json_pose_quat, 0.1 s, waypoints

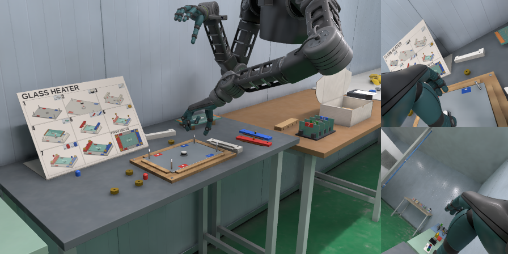R 419 42 449, 46 54 -70, 44 54 71, 96, tips 15 -12 123, 21 106 124, 4 106 125, -13 107 122. L 416 155 106, 14 -6 -99, -79 60 -15, 51, tips 15 -13 124, 24 -79 125, 6 -79 125, -10 -40 66. Base. Camera 746 1420 546, -22 -92 -31, -97 24 0
{"right": {"position": [0.419, 0.042, 0.449], "rotation": [0.136, 0.312, 0.868, 0.362], "gripper": 0.096, "thumb": [0.015, -0.012, 0.123], "index": [0.021, 0.106, 0.124], "middle": [0.004, 0.106, 0.125], "ring": [-0.013, 0.107, 0.122]}, "left": {"position": [0.416, 0.155, 0.106], "rotation": [0.051, -0.445, 0.892, -0.058], "gripper": 0.051, "thumb": [0.015, -0.013, 0.124], "index": [0.024, -0.079, 0.125], "middle": [0.006, -0.079, 0.125], "ring": [-0.010, -0.040, 0.066]}, "base": [0.000, 0.000, 0.000]}

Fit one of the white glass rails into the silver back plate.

{"right": {"position": [0.420, 0.041, 0.450], "rotation": [0.139, 0.314, 0.867, 0.360]}, "left": {"position": [0.397, 0.145, 0.109], "rotation": [0.043, -0.292, 0.954, -0.057], "gripper": 0.040, "thumb": [0.016, -0.023, 0.123], "index": [0.024, -0.074, 0.125], "middle": [0.006, -0.075, 0.124]}}
